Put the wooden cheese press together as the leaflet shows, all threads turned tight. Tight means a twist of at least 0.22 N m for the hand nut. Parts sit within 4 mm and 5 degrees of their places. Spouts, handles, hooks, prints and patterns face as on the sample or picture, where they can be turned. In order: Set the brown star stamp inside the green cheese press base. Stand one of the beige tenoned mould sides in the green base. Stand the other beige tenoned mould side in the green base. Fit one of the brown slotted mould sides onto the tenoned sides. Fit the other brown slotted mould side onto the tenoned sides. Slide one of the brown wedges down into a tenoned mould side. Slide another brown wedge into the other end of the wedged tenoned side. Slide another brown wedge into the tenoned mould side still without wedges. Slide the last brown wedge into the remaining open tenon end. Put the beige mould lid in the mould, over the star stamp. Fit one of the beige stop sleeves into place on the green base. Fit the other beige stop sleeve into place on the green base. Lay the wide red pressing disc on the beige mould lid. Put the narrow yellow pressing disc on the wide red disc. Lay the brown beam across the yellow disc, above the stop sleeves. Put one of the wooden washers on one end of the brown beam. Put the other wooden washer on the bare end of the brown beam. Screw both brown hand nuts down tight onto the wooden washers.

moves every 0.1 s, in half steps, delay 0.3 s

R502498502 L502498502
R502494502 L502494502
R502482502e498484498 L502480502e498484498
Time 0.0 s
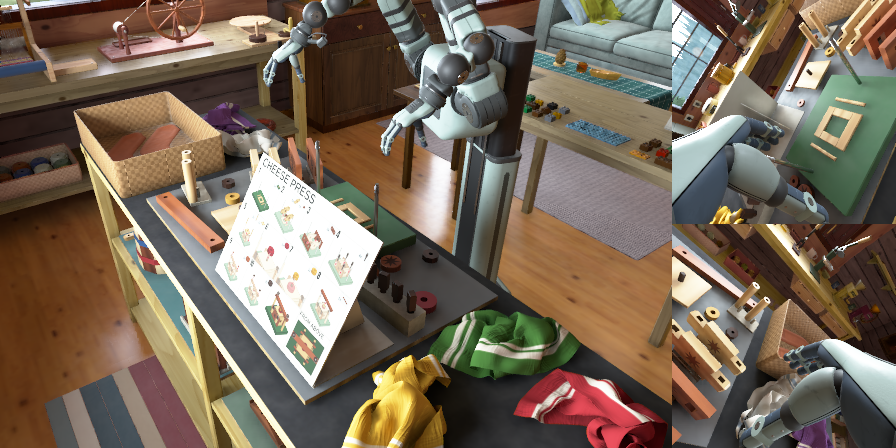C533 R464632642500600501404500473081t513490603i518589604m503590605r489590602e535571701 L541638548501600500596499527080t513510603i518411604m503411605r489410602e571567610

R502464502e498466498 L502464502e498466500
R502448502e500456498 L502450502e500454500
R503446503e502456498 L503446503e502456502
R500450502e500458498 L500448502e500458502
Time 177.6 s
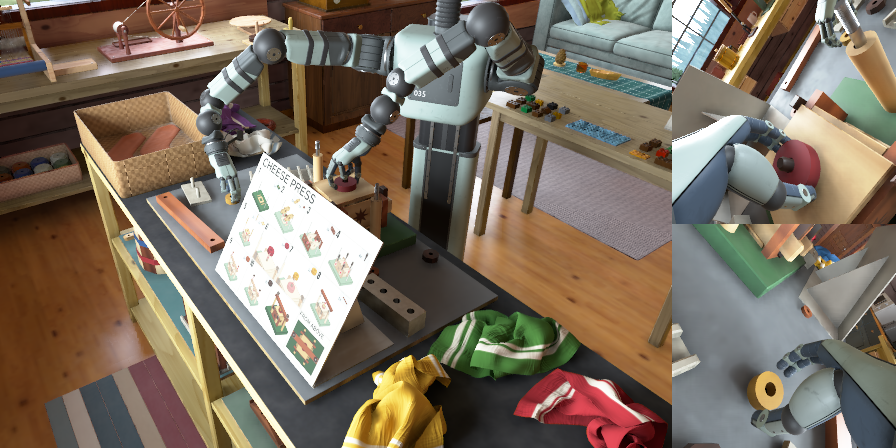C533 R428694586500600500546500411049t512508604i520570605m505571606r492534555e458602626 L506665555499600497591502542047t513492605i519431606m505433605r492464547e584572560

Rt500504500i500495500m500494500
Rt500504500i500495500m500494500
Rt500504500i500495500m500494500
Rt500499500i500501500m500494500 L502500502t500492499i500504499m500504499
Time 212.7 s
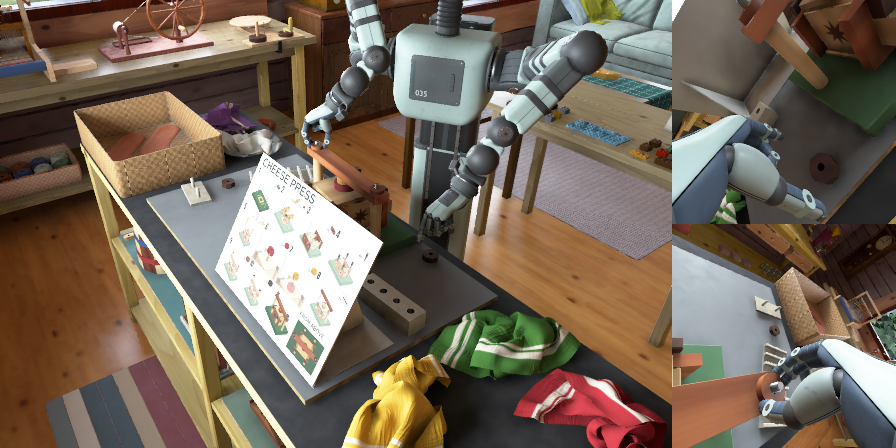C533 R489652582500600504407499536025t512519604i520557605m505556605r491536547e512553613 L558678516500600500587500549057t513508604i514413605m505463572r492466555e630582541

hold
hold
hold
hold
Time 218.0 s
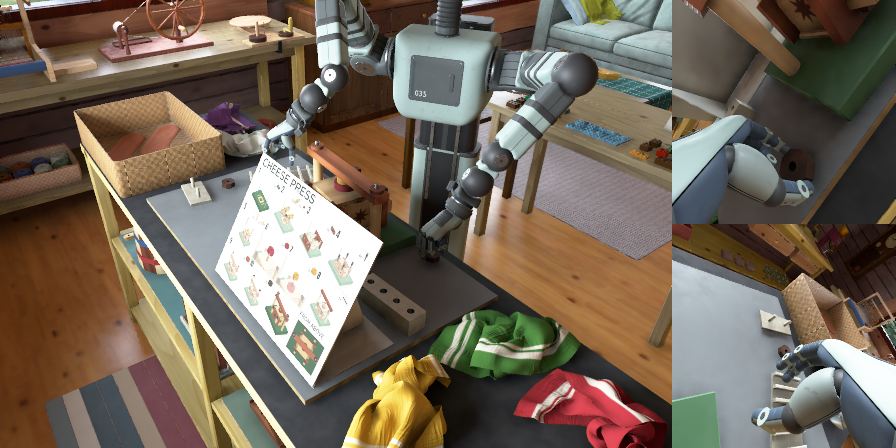C533 R464662579500600500406500535047t513506605i519573606m505558600r491534555e497561609 L556692517500600499590500543023t513487605i513440605m505463562r492466556e626592537

Lm500500497
Rm500500497 Lr500500498
Lr500500498
Lt501487498i502512497
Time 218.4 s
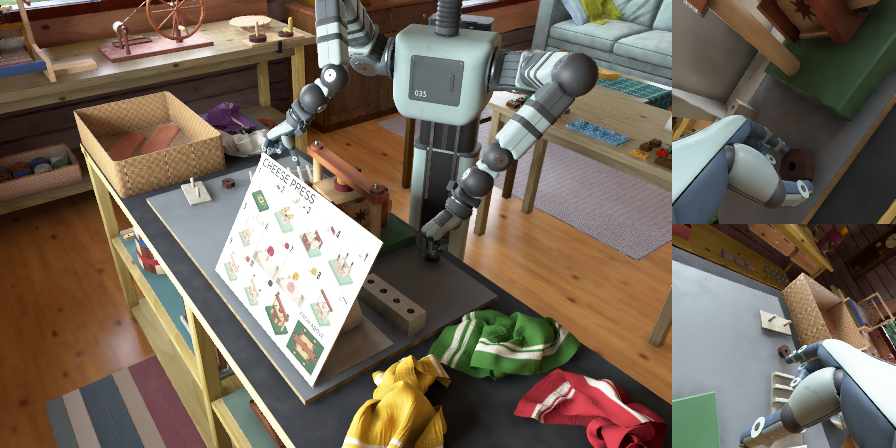C533 R464662579500600500406500535060t513490603i513589604m505536564r491534555e497561609 L556692517500600499590500543022t513487604i512441605m505463559r492466553e626592537

Lt501478496i503520494m500500498r500499498
Lt502476494i504523492r500500498
Lt502476494m500500497r500500498
Lr500500498
Lm500500498
Li502523492m500499498r500499498
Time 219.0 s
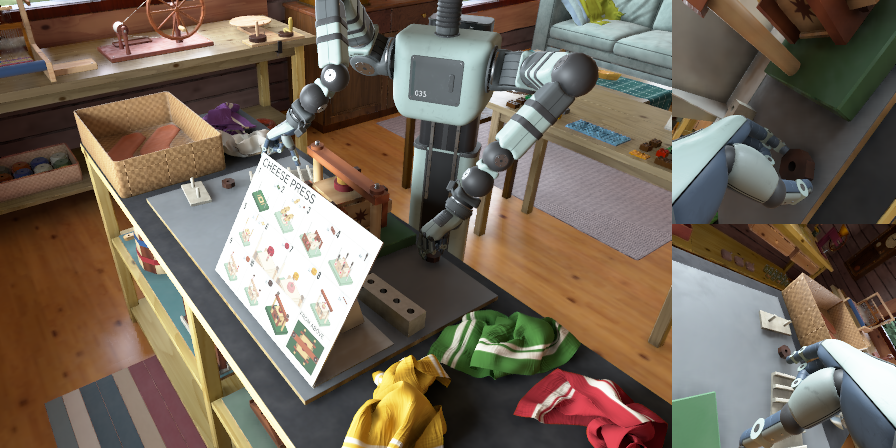C533 R464662579500600500406500535061t513490603i513589604m505537562r491534555e497561609 L556692517500600499590500543020t513485604i513442605m505463556r492465550e626592537

hold
R499500504t500506502i500493502 L500496502
R483508514500496500500t500509502i500490502 L500472502
R463520527500490500500t500509501 L504442501
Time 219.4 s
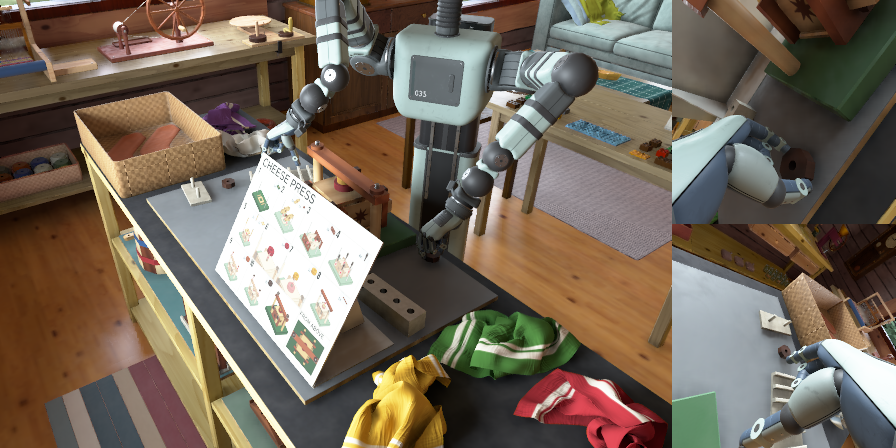C533 R464662579500600500406500535061t513490603i513589604m505537562r491534555e497561609 L556692517500600499590500543020t513485604i514442605m505463553r492465548e626592537

R441532540500482500500t500505500i500494500 L519416494500496500500
R427538549498474500500t500502500i500496500 L536404488502494500500
R421542552500468500500t500503500i500497500 L553404482502492502500
R420542553500466500500t500502500 L567410477500492500500
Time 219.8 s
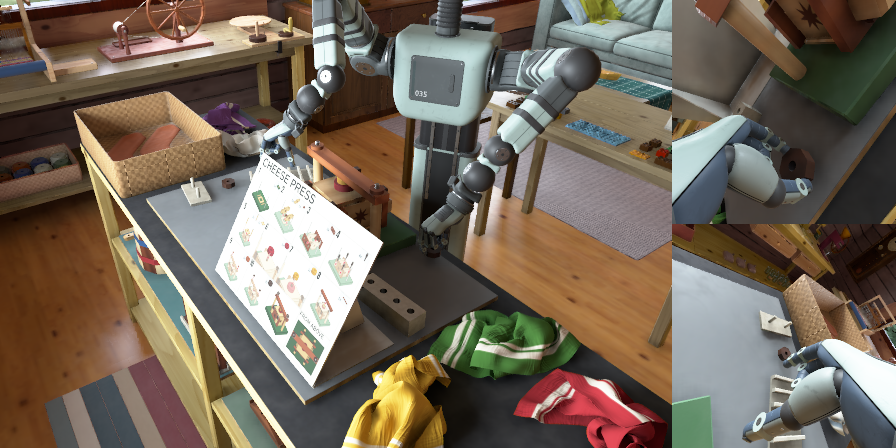C533 R459665582500600500405500530047t513499605i513580606m505537562r491534555e492562611 L557685517500600499590500543020t513485604i514442605m505462553r492465547e630584540

R421542552500464502500t500507500i500494500m500500499r500500499 L574418471500492500500
R421542552498464502500t500500499i500499500m500500501r501500500 L575420469500492500500e571478544
R421544550498466500500t499500500i500499500m500500501 L577422469500492500500
R423542550500470500500t500499500i500503500m500500501r500500501 L579424470500492500500
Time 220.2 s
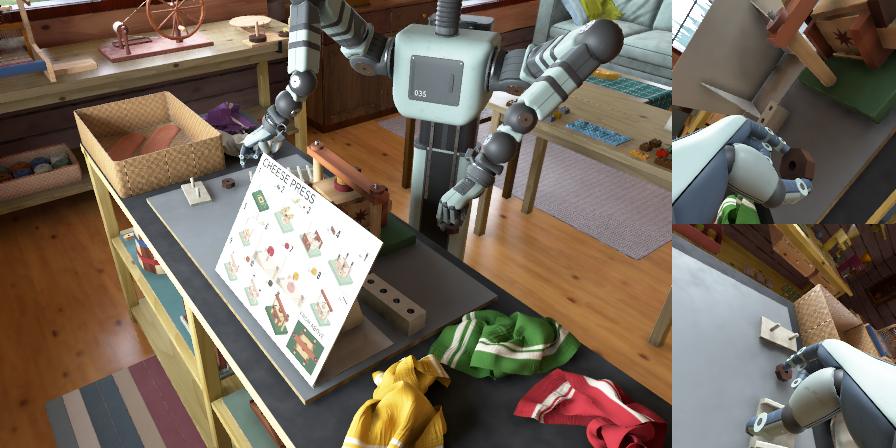C533 R443674593501600500400501508043t513501605i513576606m505537562r491533555e478566621 L569665512500600499587500548020t513485604i514442605m505462553r492465547e645574549

R438532543500478502500 L577426470500492500500
R452524533500484502500i500501500 L577428469500494500500
R475512518 L566440473502496500500
R491504506 L552454478500496500500t503477494r500499500
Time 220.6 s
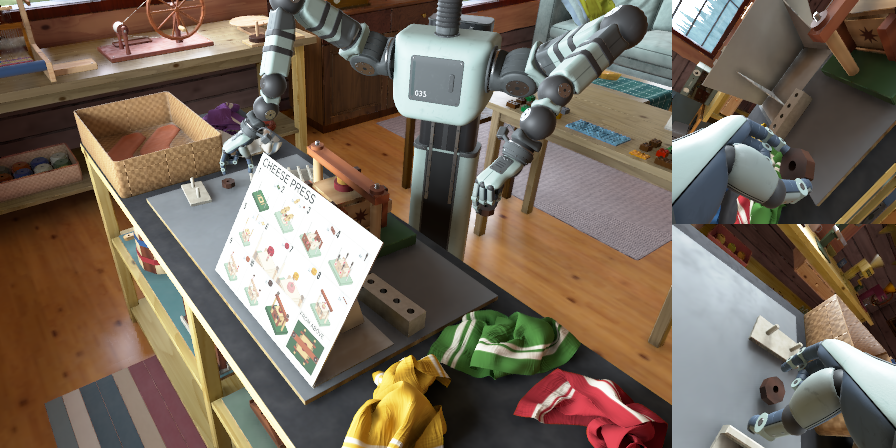C533 R426683603501600500401501485041t512502605i513575606m505537563r492533555e466573634 L585649505500600499584501554020t513485604i514442605m505462553r492465547e659571559

L530474487500498498500
hold
L500498502
hold
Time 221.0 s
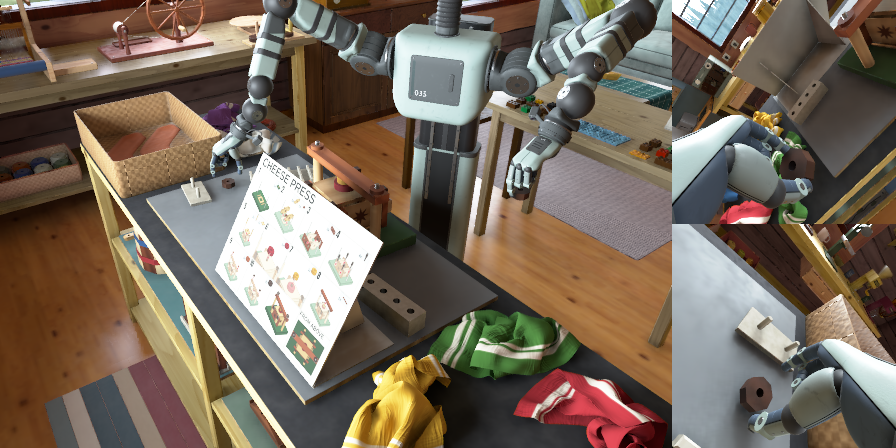C533 R421686606500600500402500480041t513503605i513576606m505537563r491534556e465575637 L597638499499600499582501557020t513485604i514442605m505462553r492464547e663570564

hold
hold
R502498502
R504498501 L504500501
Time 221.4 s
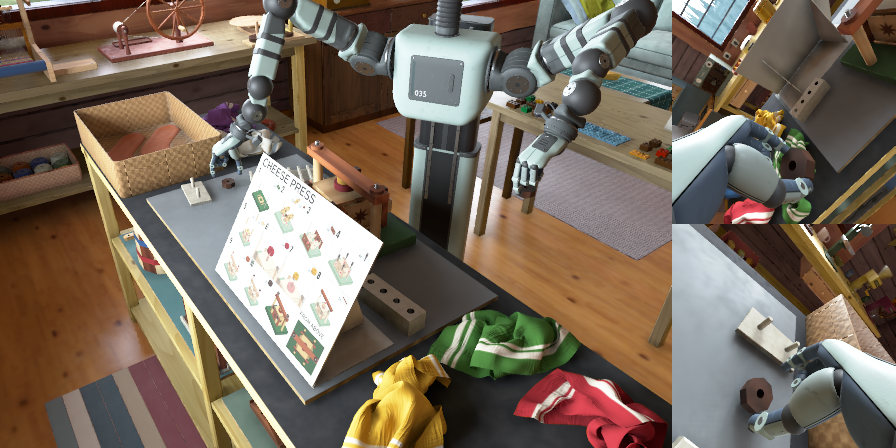C533 R422686606500600500402500480041t513503605i513576606m505537563r491534556e465575637 L597637499500600500583500557020t513485604i514442605m505462553r492464547e663570564

hold
hold
hold
R500512502t500502500i500498500e490514502
R500526502t500503500i500496500e485526499
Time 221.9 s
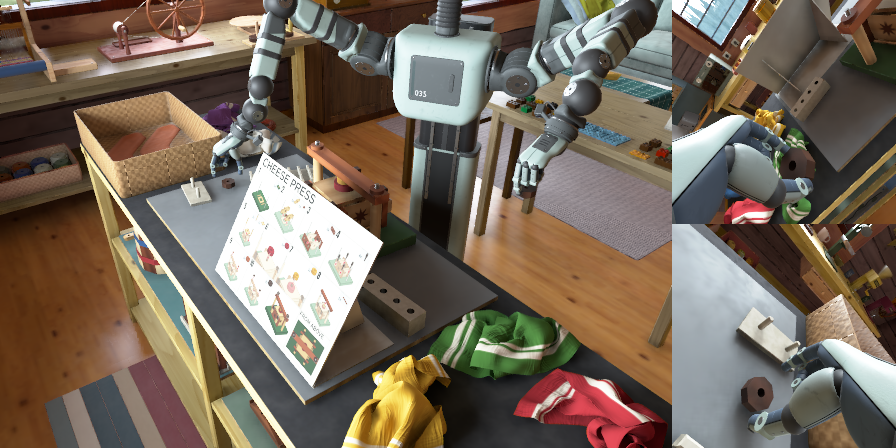C533 R422686606500600500402500480041t513503605i513576606m505537563r491534556e465575637 L598638499500600500582500557020t513485604i514442605m505462553r492464547e663570564

R501536504t500503500e484530491
R500534502t500503500i500496500e487528487
R500520502t500503500i500496500e492518492
R502508502t500503500i500496500e497508497
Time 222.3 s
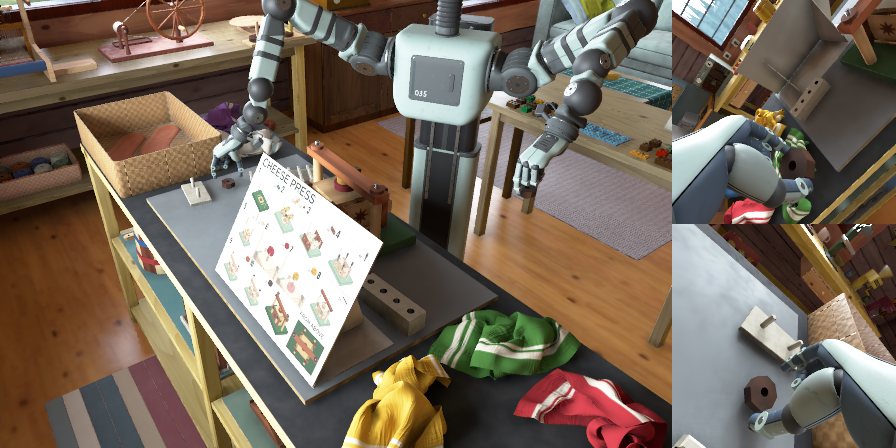C533 R422688606500600500402500480039t513504605i513574606m505537563r491534556e463577637 L598638499500600500582500557020t513485604i514442605m505462553r492464547e663570564

Rt500503500i500496500e500502498
Rt500503500i500495500
Rt500503500i500495500
Rt500504500i500495500
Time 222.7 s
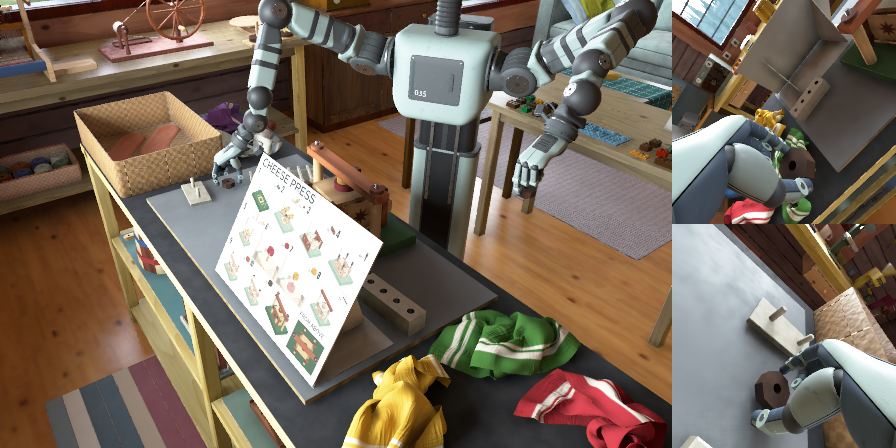C533 R422693606500600500402500480032t513508605i513568606m505537563r491534556e461581635 L598638499500600500582500557020t513485604i514442605m505462553r492464547e663570564

Rt500504500i500494500
Rt500504500i500494500
R500498502t500504500i500494500
Rt500502499i500496499
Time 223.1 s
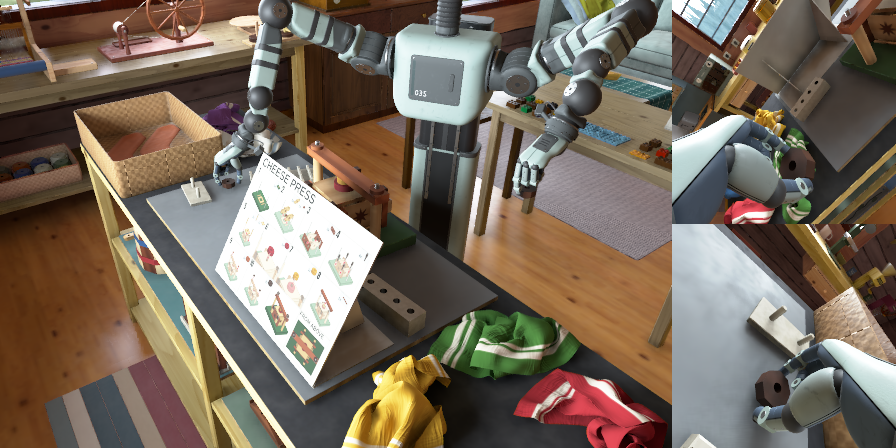C533 R422693606500600500402500480027t513511605i513564606m505537563r491534556e461581635 L598638499500600500582500557020t513485604i514442605m505462553r492464547e663570564

Rt500512498i501488497m500500498r500500498
R500498502498498500500t501520496i502481494m500500497
Rt502524494i503478492r500500497
R500498502500500500500m500500497
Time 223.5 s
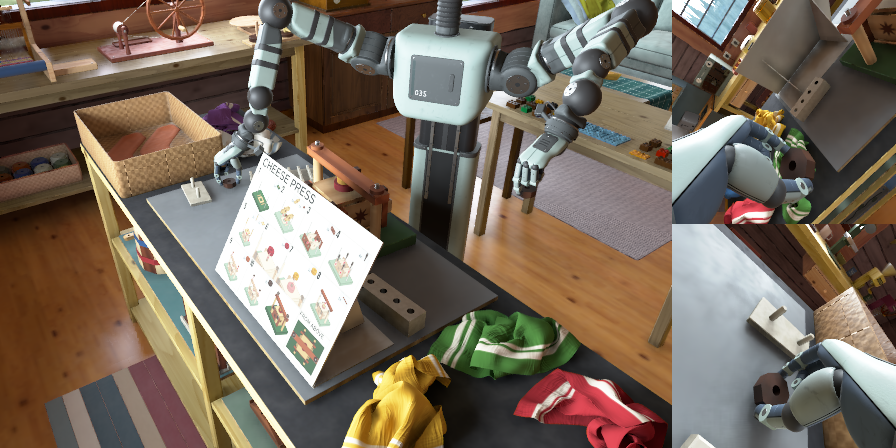C533 R422693606500600500402500480022t513513604i513559605m505537562r491534555e461581635 L598638499500600500582500557020t513485604i514442605m505462553r492464547e663570564

Rt502524494i504477492m500500497r500500498
Rr500500498
Rm500500497r500500498
Lt503477494
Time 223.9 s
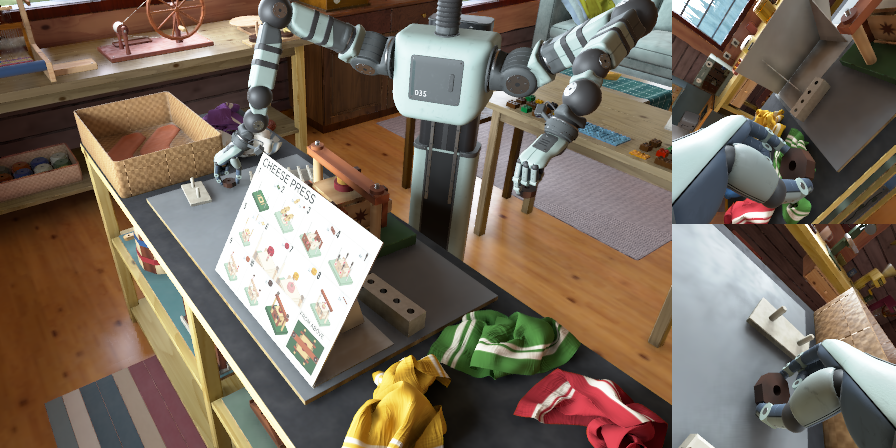C533 R422693606500600500402500480020t513515604i512558605m505537558r491534552e461581636 L598637499500600500582500557020t513485604i514442605m505462553r492464547e663570564

Rm500500497r500500498 L501498504
R502496502
R502474502500496500500
R502448502500490500500t501524494m500501498r500501498
R509430496500472500500
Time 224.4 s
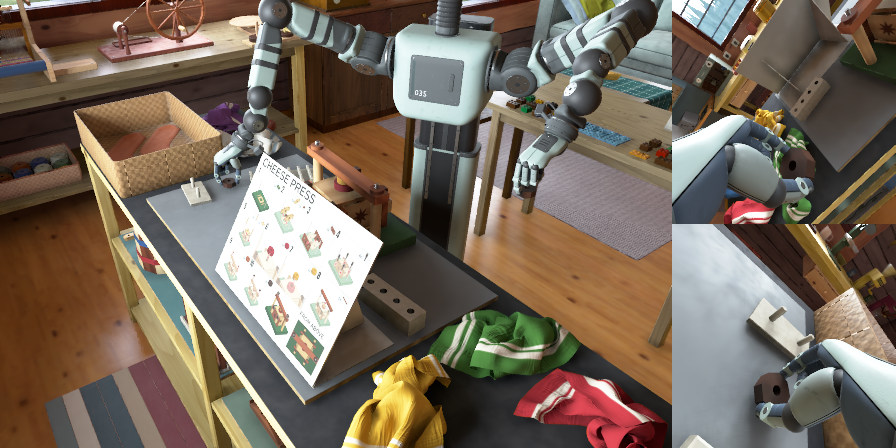C533 R422693606500600500402500480020t513514604i512558605m505537555r491534550e461581636 L598637499500600500582500557020t514485604i514442605m505462553r492464547e663570564

R520424489500454500500
R529432483500444500500
R536444478500440500500r500501499e528460533
R539458475500440500500e528468508
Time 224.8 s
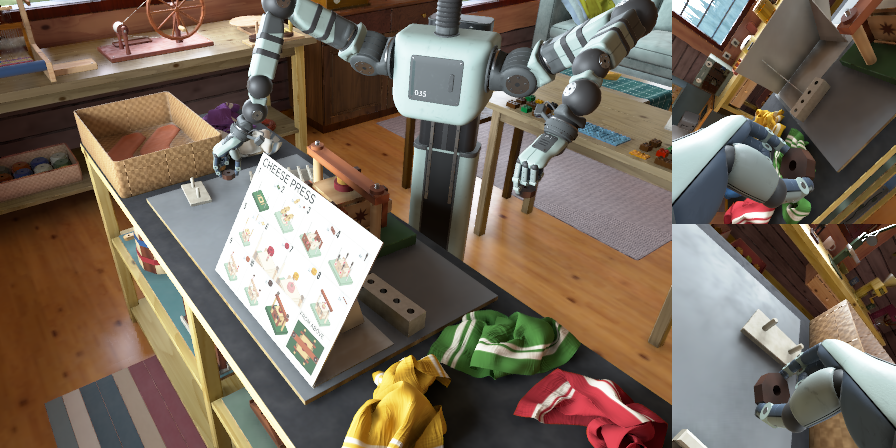C533 R423685606500600500404500471021t513514604i512558605m505537553r491534548e464574640 L598637499500600500582500557020t514485604i514442605m505462553r492464547e663570564

R541464472500438500500e528470486
R539470473500440500500e523478476
R539472473500440500500e519484475
R539476475500440498500e510494488
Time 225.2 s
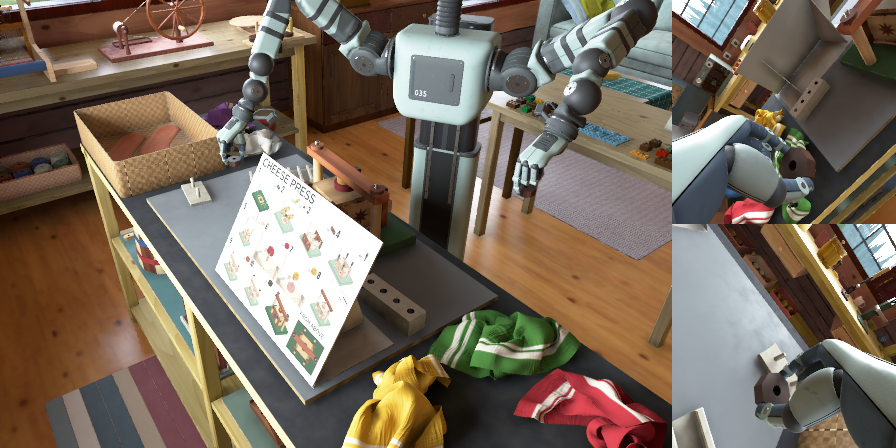C533 R430672600500600500428500431021t512514604i512558605m505538553r491535547e472563646 L598637499500600500582500557020t514485604i514442605m505462553r492464547e663570564

R539476475500440498500
R538478475500440500500
R536480476500440500500
R536482476500442500500
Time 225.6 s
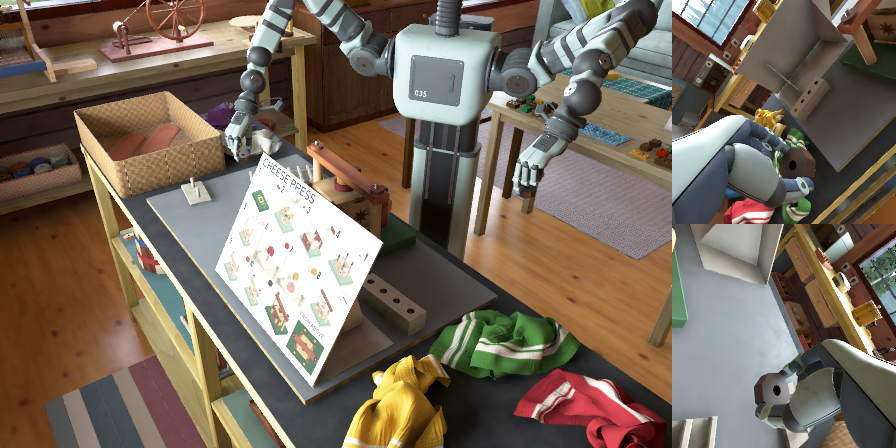C533 R438666594500600500464501407021t512514604i512558605m505538553r491535547e475561644 L598638499500600500582500557020t514485604i514442605m505462553r492464547e663570564

R536482476500442500500
R536480476500440500500
R534482478500440498500
R534482478500440498500
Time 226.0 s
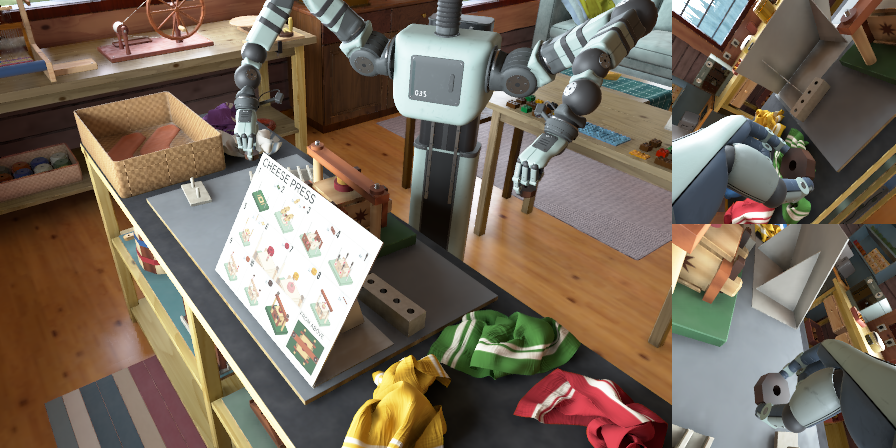C533 R446662589500600501506501400021t512514604i512558605m505538553r491535547e475561642 L598637499500600500582500557020t514485604i514442605m505462553r492464547e663570564

R534482478500442500500
R534482478500442500500
R536482478500440500500
R536482476500440500500
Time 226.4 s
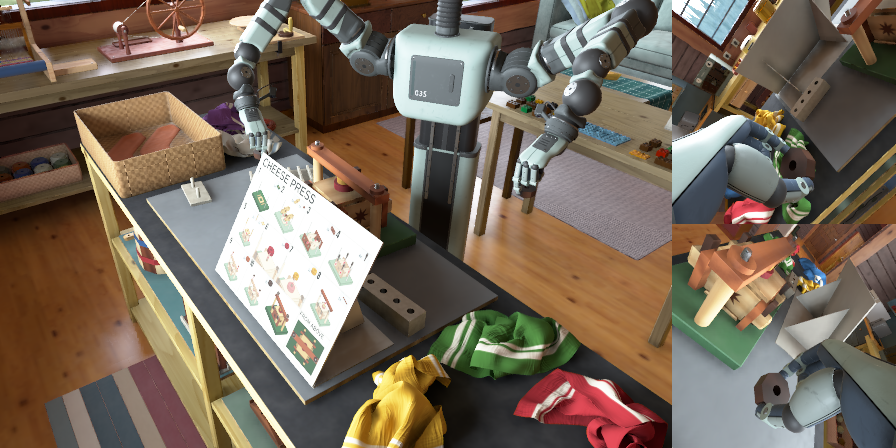C533 R453659584500600501548500412021t512514604i512558605m505538553r491535547e474563637 L598637499500600500582500557020t514485604i514442605m505462553r492464547e663570564

R534482476500442500500e496516472
R534482478500442498500
R534482478500442498500
R534482476500440500500 Lt501477495
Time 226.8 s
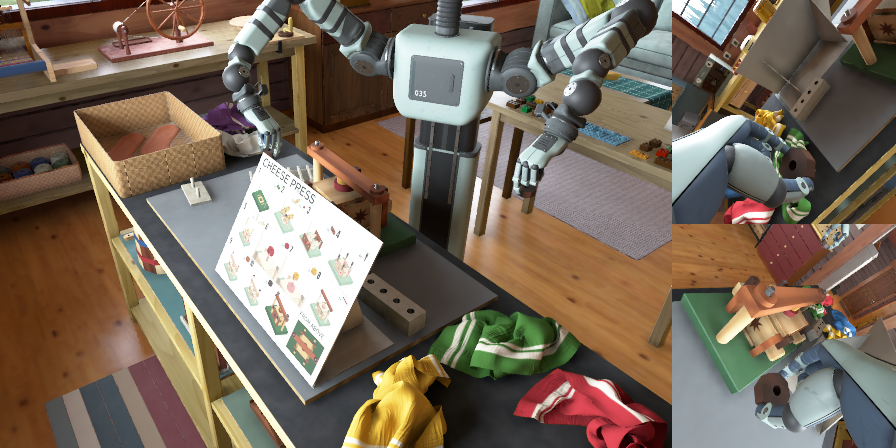C533 R459656579500600501577501436021t512514604i512558605m505538553r491535547e474565632 L598637499500600500582500557020t514485604i514442605m505462553r492464547e663570564

R536482476498440500500
R536482476498442500500
R536482476500442500500
R536482476500442500500
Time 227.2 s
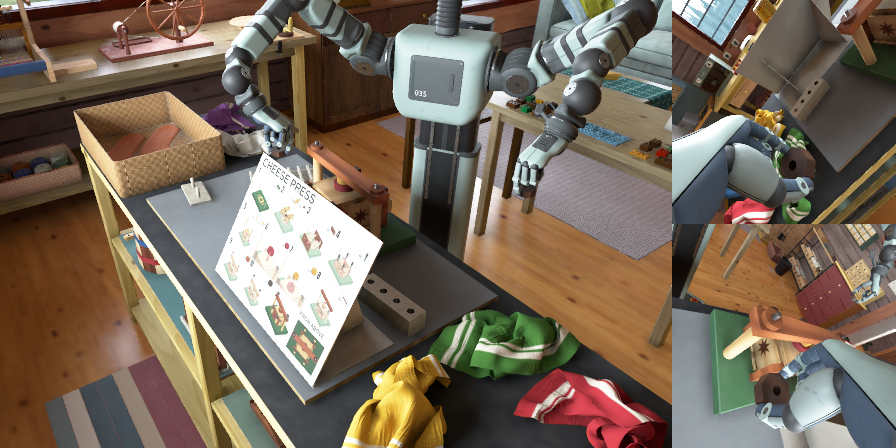C533 R467652573500600501598500480021t512514604i512558605m505538553r491535547e475569623 L598637499500600500582500557020t514485605i514442605m505462553r492464547e663570564

R538480475500442500500
R538480475500442500500
R539480475500440500500
R541480472500440500500
